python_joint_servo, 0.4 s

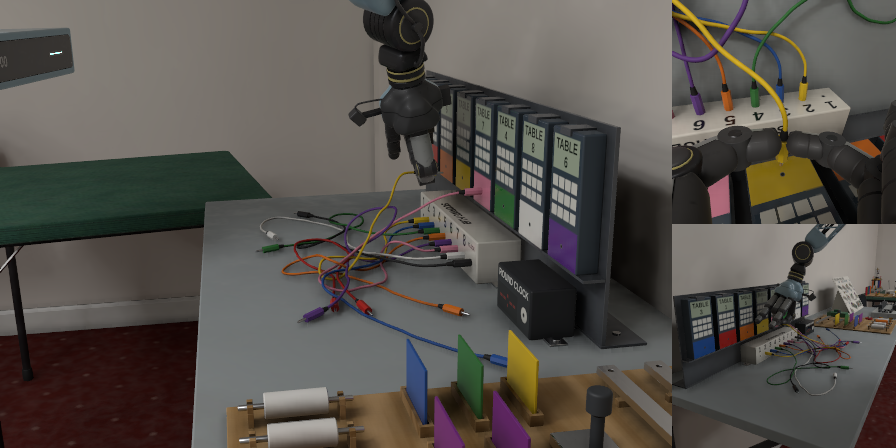R joints 26 62 42 98 -42 26 -65, 791 138 126, 16 33 -93, -16 94 30, 3, tips 0 -15 157, 30 102 174, 0 12 159, -30 103 174. Torso joints 628. Base. Camera 704 -1193 411, -5 96 -27, 100 4 -3
arm.servo_j([0.449, 1.081, 0.741, 1.706, -0.730, 0.446, -1.139])
arm.gripper.move(0.003)
arm.move_thumb(0.000, -0.015, 0.157)
arm.move_index(0.030, 0.102, 0.174)
arm.move_middle(0.000, 0.012, 0.159)
arm.move_ring(-0.030, 0.103, 0.174)
torso.move(0.628)
base.move(0.000, 0.000, 0.000)

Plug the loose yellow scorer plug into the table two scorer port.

arm.servo_j([0.457, 1.110, 0.762, 1.674, -0.735, 0.463, -1.185])
arm.gripper.move(0.000)
arm.move_thumb(0.000, 0.002, 0.146)
arm.move_index(0.030, 0.108, 0.170)
arm.move_middle(0.000, -0.015, 0.140)
arm.move_ring(-0.030, 0.108, 0.170)
